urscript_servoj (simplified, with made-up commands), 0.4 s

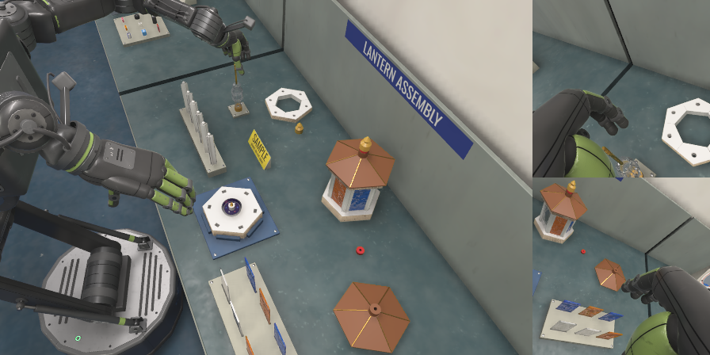R joints 1 126 22 122 107 -60 46, 400 -284 1201, 0 0 -100, 100 0 0, 96, tips 15 -12 123, 21 106 124, 4 106 125, -13 107 122, -28 104 102. L joints 78 47 -79 93 43 -100 123, 576 335 983, 26 -6 -96, -21 -98 0, 57, tips 15 -11 124, 24 -82 126, 6 -82 125, -10 -41 66, -22 -39 59. Torso joints 444. Base. Camera 547 -664 1731, 6 60 -80, 100 -10 0
right: servoj([0.0224, 2.2030, 0.3892, 2.1378, 1.8626, -1.0423, 0.8056])
right: rq_move(0)
right: set_thumb([0.015, -0.012, 0.123])
right: set_index([0.021, 0.106, 0.124])
right: set_middle([0.004, 0.106, 0.125])
right: set_ring([-0.013, 0.107, 0.122])
right: set_little([-0.028, 0.104, 0.102])
left: servoj([1.3627, 0.8278, -1.3826, 1.6270, 0.7451, -1.7445, 2.1530])
left: rq_move(105)
left: set_thumb([0.015, -0.011, 0.124])
left: set_index([0.024, -0.082, 0.126])
left: set_middle([0.006, -0.082, 0.125])
left: set_ring([-0.010, -0.041, 0.066])
left: set_little([-0.022, -0.039, 0.059])
set_torso([0.444])
set_base([0.000, 0.000, 0.0000])

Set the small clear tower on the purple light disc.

right: servoj([0.0175, 2.2035, 0.3876, 2.1382, 1.8584, -1.0380, 0.8074])
left: servoj([1.2463, 0.9014, -1.4306, 1.6715, 0.6652, -1.6898, 2.3791])
left: rq_move(104)
left: set_thumb([0.015, -0.010, 0.124])
left: set_ring([-0.010, -0.041, 0.065])
left: set_little([-0.021, -0.039, 0.059])
set_torso([0.445])
set_base([0.000, 0.000, 0.0001])
